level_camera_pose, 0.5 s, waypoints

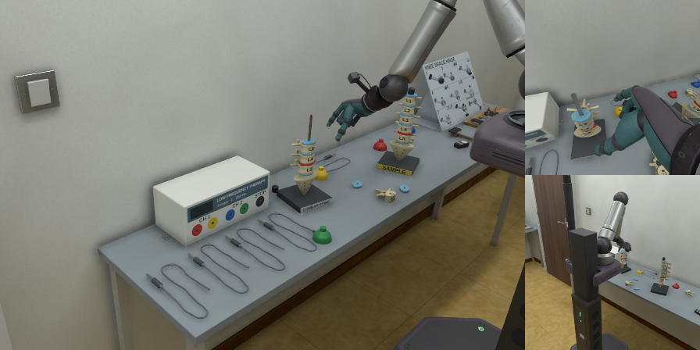R 238 574 1419, -51 86 -6, -12 0 99, 67, tips 15 -9 124, 15 102 125, 6 44 74, -10 40 66, -22 39 59. Base. Camera 817, 2 46 89, 100 -4 0
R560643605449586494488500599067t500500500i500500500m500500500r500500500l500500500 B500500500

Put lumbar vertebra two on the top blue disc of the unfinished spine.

R587624606450587494487500599038t500521501i499481501m500500499r500500499l501500499
